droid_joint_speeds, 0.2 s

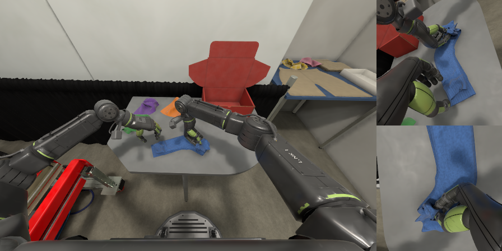R joints 72 2 -83 57 70 -103 -2, 461 -58 824, -45 -69 -57, 31 48 -82, 0, tips 14 48 121, 22 59 126, 5 60 126, -12 51 122, -28 53 109. L joints 51 54 -53 106 86 -66 -27, 452 177 879, 0 0 -100, -37 93 0, 40, tips 15 -19 124, 21 -75 125, 4 -74 125, -13 -75 122, -28 -77 109. Torso joints 393. Base. Head 0 48. Camera 102 2 1360, 67 0 -74, 0 -100 0

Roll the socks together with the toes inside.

[-0.03, 0.02, 0.02, 0.04, -0.03, 0.12, 0.01, 1.00, 0.000, 0.000, 0.000, 0.000, 0.000, 0.000, 0.000, 0.000, 0.000, 0.000, 0.000, 0.000, 0.000, 0.000, 0.000, 0.00, 0.00, 0.00, 0.00, 0.00, 0.00, 0.00, 0.58, 0.000, 0.000, 0.000, 0.000, 0.000, 0.000, 0.000, 0.000, 0.000, 0.000, 0.000, 0.000, 0.000, 0.000, 0.000, 0.000, 0.000, 0.000, 0.00, 0.00, 0.00]
